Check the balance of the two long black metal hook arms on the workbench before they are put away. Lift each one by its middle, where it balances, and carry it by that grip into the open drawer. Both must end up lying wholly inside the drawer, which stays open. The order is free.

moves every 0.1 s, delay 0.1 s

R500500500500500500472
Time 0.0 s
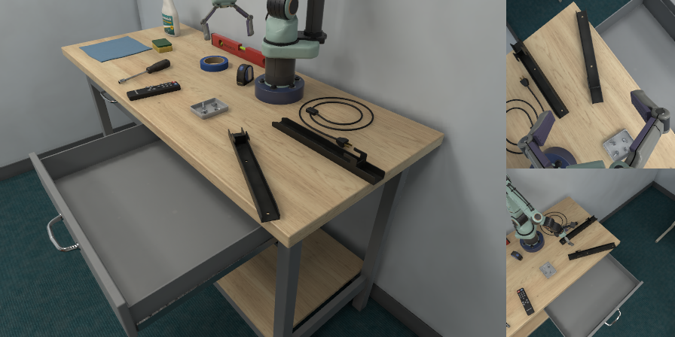C537 R488566469513590458405500470092e518492538

R508507499500499500500
R520518497499496499500
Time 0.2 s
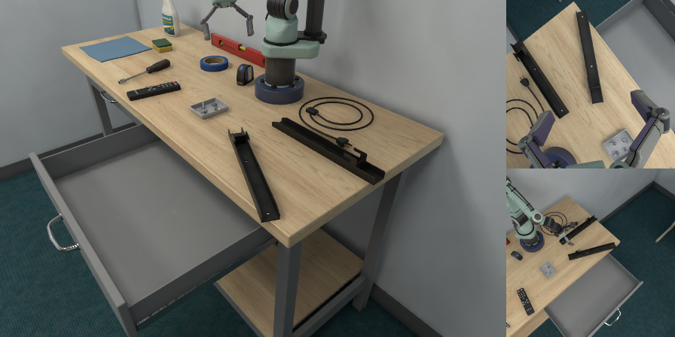C537 R488566469513590458405500470092e518492538

R534531495498493498500
R545541493497491498500
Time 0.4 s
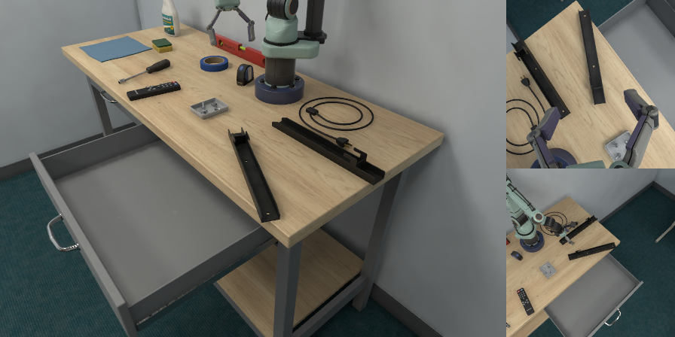C537 R491569468515589457405500468073e518492537

R552547492497490498500
R556549492496489498500
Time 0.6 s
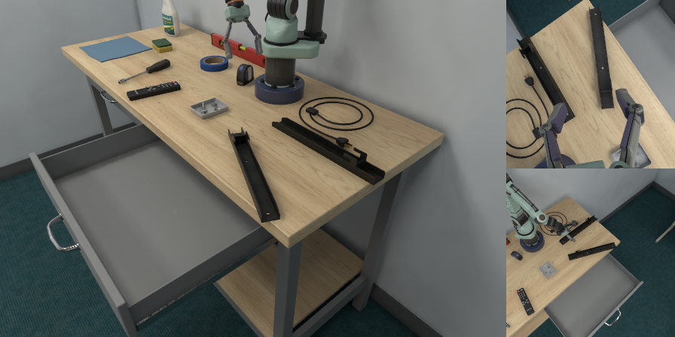C537 R501578467519588457408501462064e517493534

R557550492496489497500
R557550493496489497500
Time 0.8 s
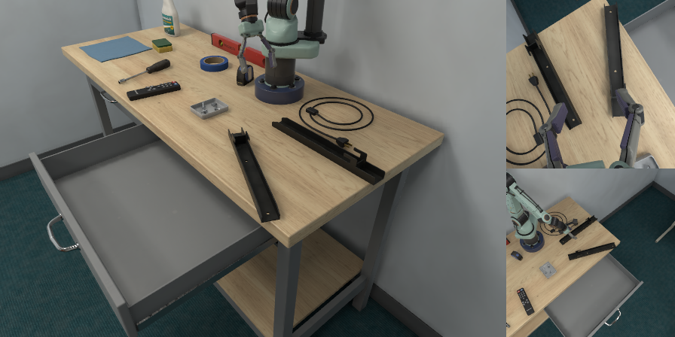C537 R510586465523587456410501456064e516494530

R556550491496489497500
R555550489496489498500
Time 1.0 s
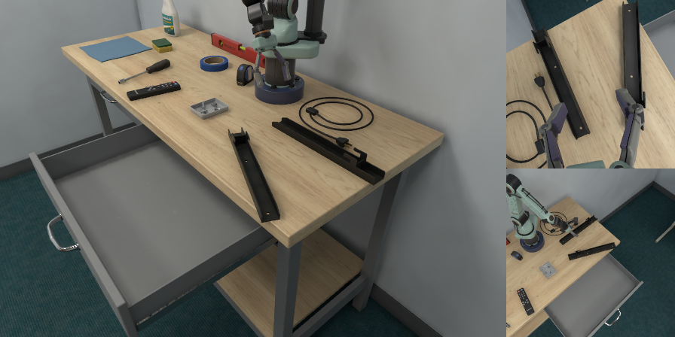C537 R517592464526586456412502452064e515494527

R555549489495489498500
R554548492495490498500
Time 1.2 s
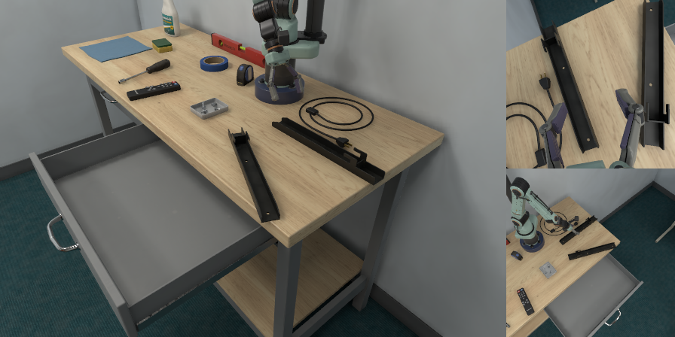C537 R525600462530585456416501446064e513497518

R550544495495491498500
R544538497496492498500
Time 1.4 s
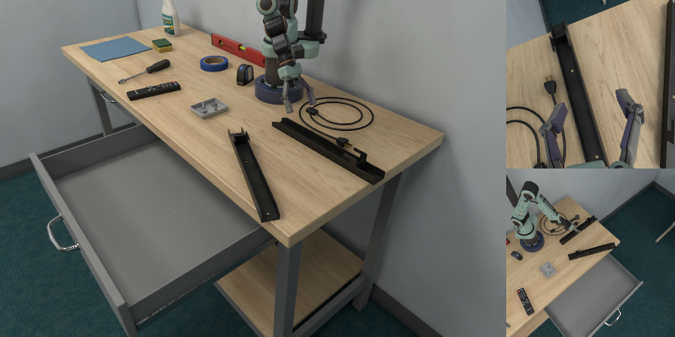C537 R534608461533583455419501442064e512502509

R532528498497494499500
R519516499498497499500
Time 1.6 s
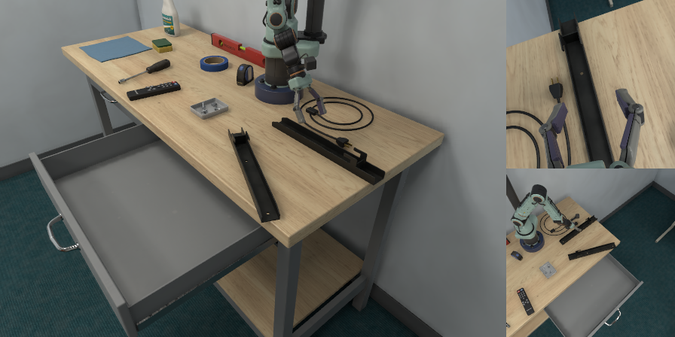C537 R542615461536581455422500438064e513509497

hold
hold
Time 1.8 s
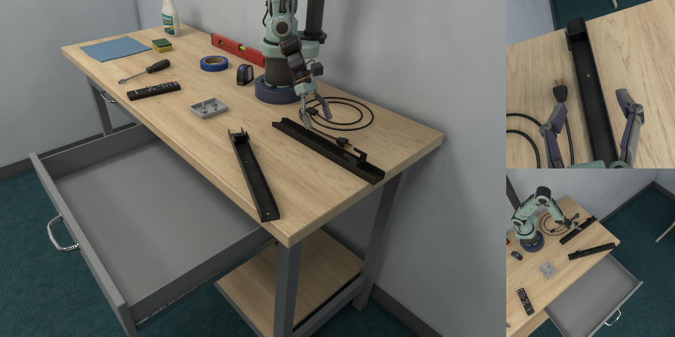C537 R544617460537581455422500437064e514510496

hold
R500502499
R503511496
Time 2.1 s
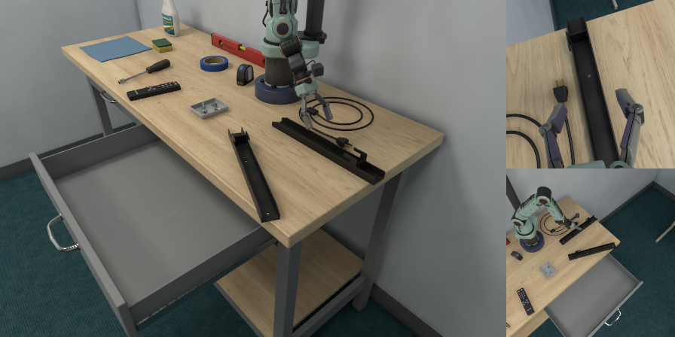C537 R544617460537581454422500437064e514511495

R506521493
R510531491
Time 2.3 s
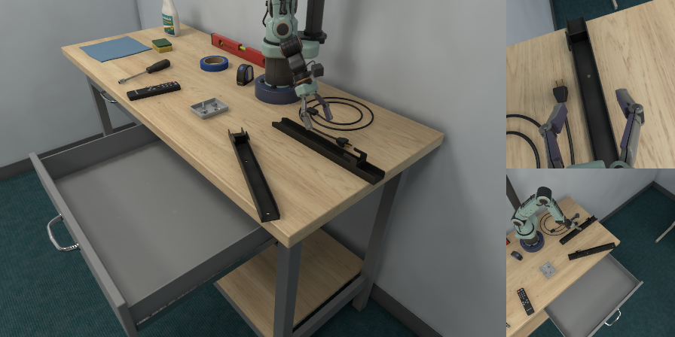C537 R545618460537581454422500437064e514512495

R511534490
R511532490
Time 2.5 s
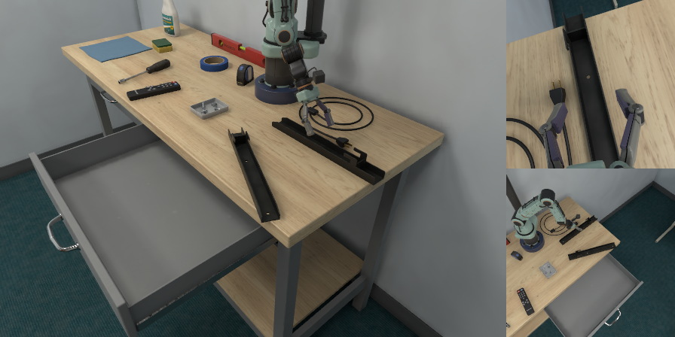C537 R546624458537581454422500437064e514519488

R508526492
R505517495
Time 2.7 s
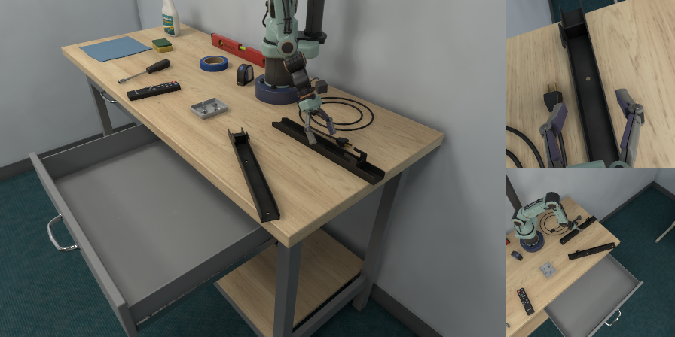C537 R548628457537581454422500437064e515521486

hold
R501503499
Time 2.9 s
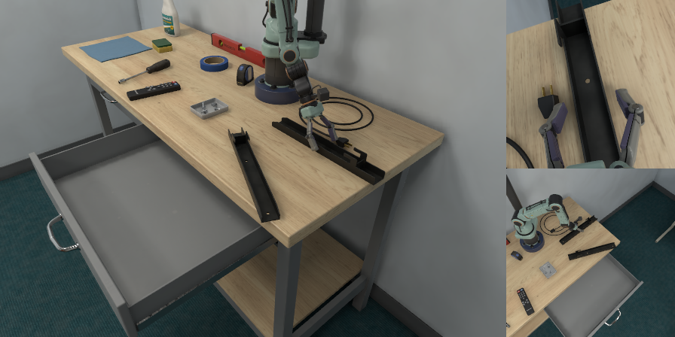C537 R549631456537581454422500437064e515525483

hold
hold
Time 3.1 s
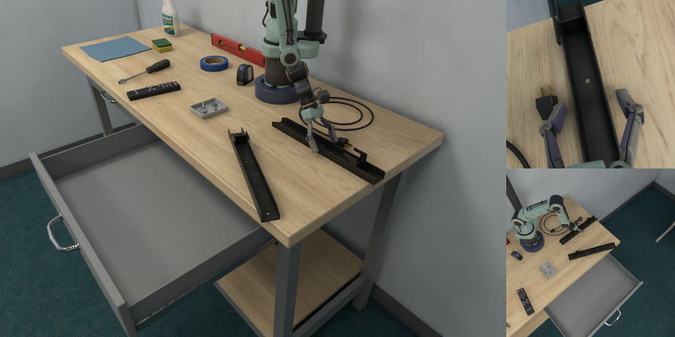C537 R549632456537581454422500437064e515526483

R500500500500499500500
hold
hold
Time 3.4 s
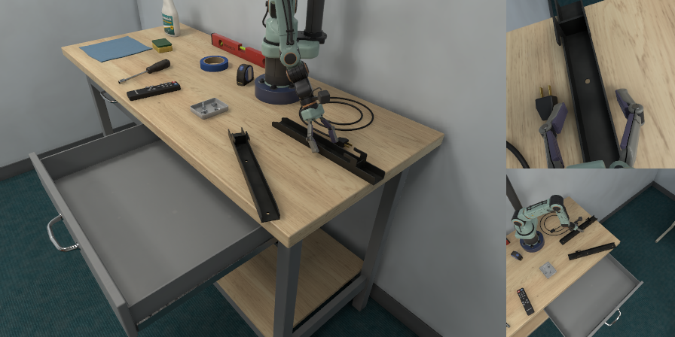C537 R549632456537581454423500437064e515526483

hold
R500500500500500500460
R500500500500500500460
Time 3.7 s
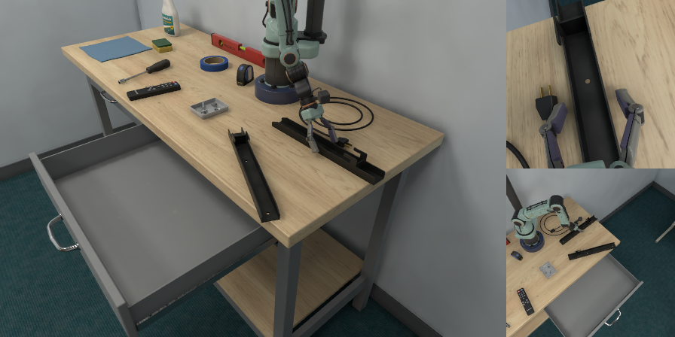C537 R549632456537581455423500436064e515526483

R500500500500500500460
R500500500500500500460
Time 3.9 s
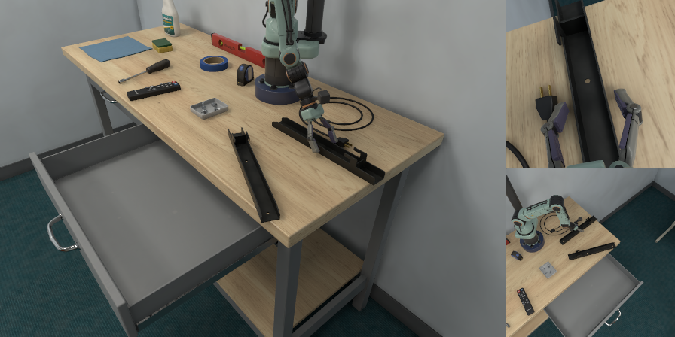C537 R549632456537581455423500436047e515526483

R500500500500500500460
hold
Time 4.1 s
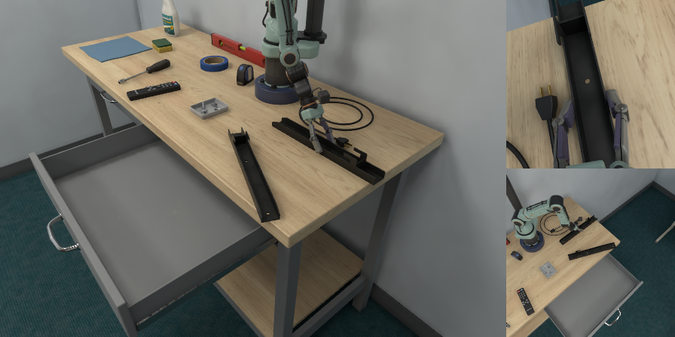C537 R549632456537581455423500436041e515526483

R500494500
R500485500
R501473500
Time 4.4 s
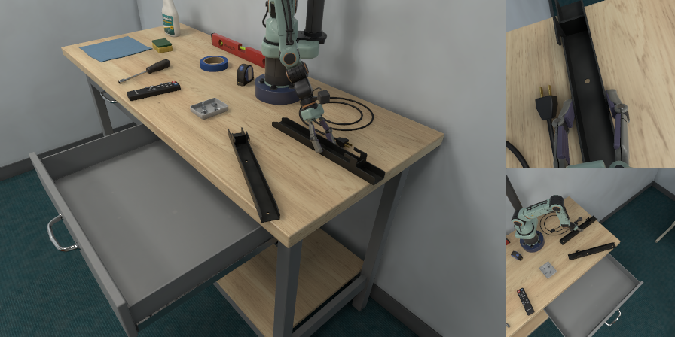C537 R549632456537581455423500436041e515524483

R501463500
R500458500
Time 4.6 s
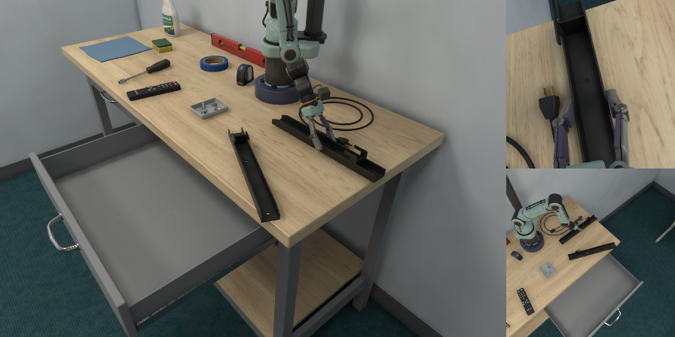C537 R549627456537581455423500437041e516520487

R500459500
R499467500
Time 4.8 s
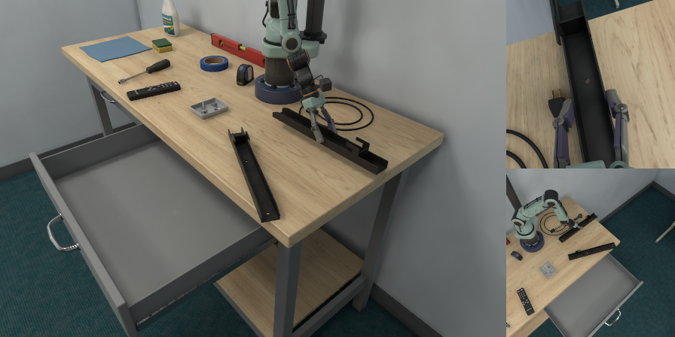C537 R549621456537581455423500436041e517514492

R500480500
hold
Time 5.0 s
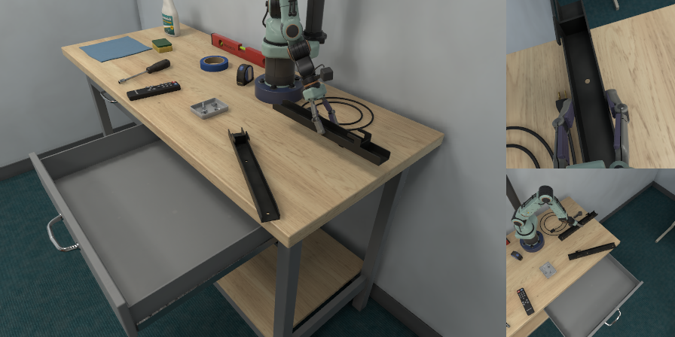C537 R549616456537581455423500436041e517511494

hold
hold
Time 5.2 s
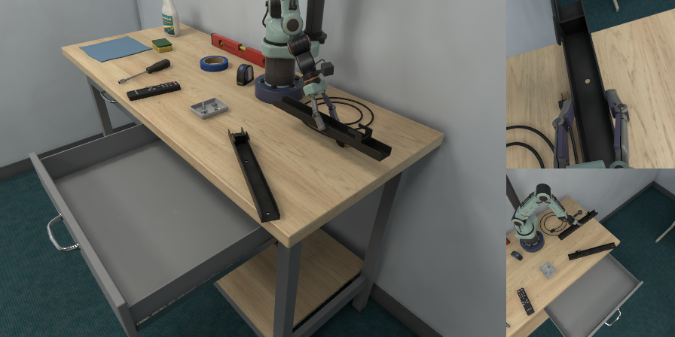C537 R549614456537581455423500436041e517510496

R485498494500501500500
R470498486500502500500
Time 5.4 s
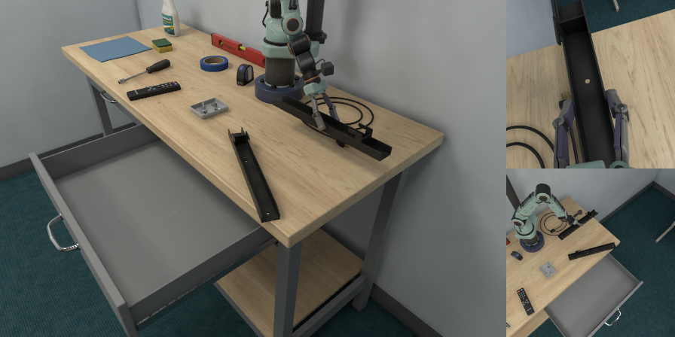C537 R549614456537581455423500436041e517510496

R452498478500504500500
R442499473499505500500
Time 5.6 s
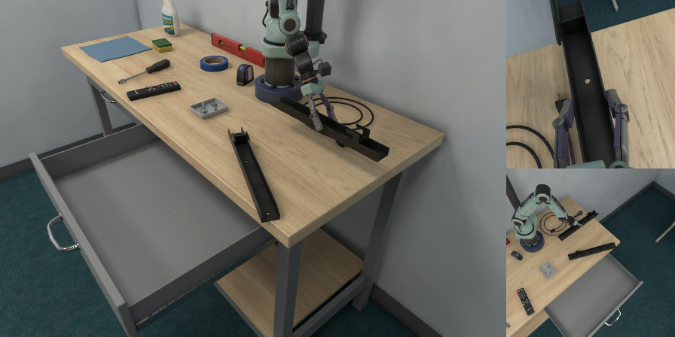C537 R546614454537581455422500437041e515510496

R436499471499505500500
R433499470499505500500
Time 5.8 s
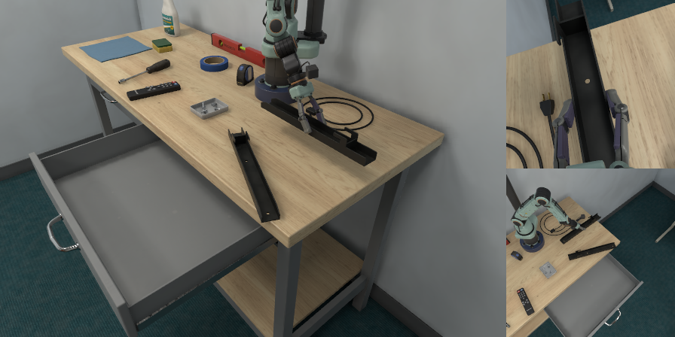C537 R537614450536581454421500439041e511511496

R432499470500505500500
R432498470500506500500
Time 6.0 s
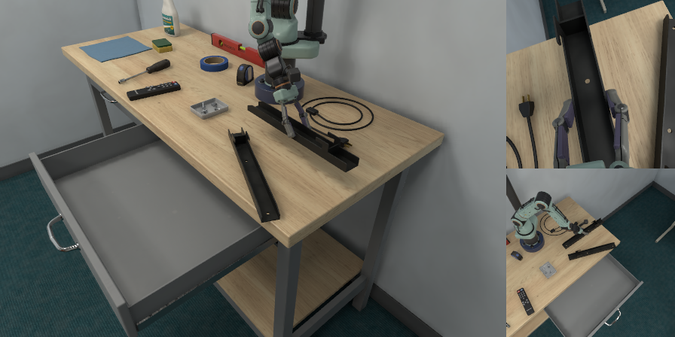C537 R524614444535581452419500441041e503513496

R432498471500506500500
R432498472500506500500
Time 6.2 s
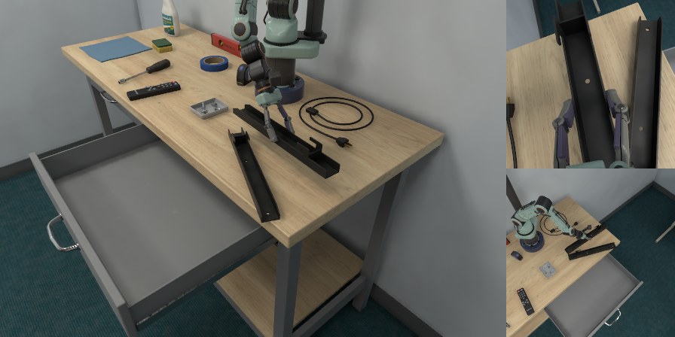C537 R516614441534581452418500443041e501515496

R431498473499508500500
R431499474499511500500
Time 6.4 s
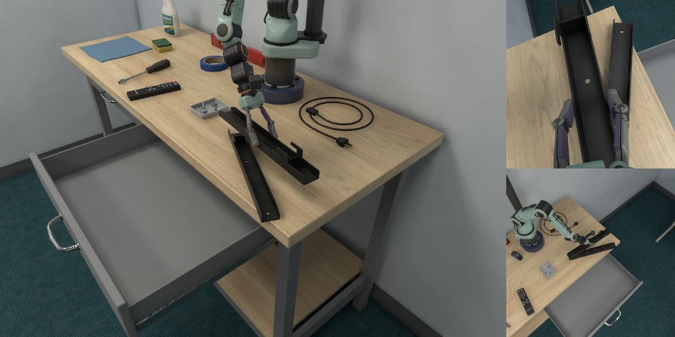C537 R505614436532581451416500445041e496517495

R431499475499514500500
R430499475500515500500
